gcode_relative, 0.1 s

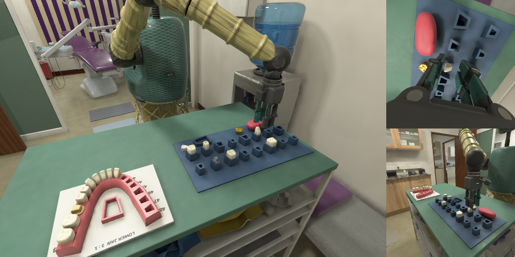R 785 180 100, 0 0 -100, 100 -6 0, 34. Base. Camera 1250 -351 478, -76 36 -54, 44 90 -2

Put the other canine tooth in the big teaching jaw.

G91 G1 X-1.3 Y-0.4 Z-6.9
